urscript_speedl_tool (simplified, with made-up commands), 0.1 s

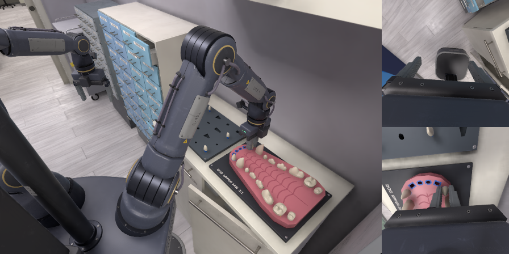R 208 627 588, 0 100 0, 81 -1 59, 15. L -407 499 761, 0 100 0, 99 0 -11, 110. Base. Camera 1454, -3 66 75, 100 4 0

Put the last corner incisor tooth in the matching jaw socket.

right: speedl(in_tool([0.000, 0.001, -0.014, -0.06, -0.02, 0.00]), a=5)
right: rq_move(185)
left: speedl(in_tool([0.003, 0.000, 0.002, 0.00, 0.00, 0.00]), a=5)
left: rq_move(0)
set_base([0.000, 0.000, 0.00])
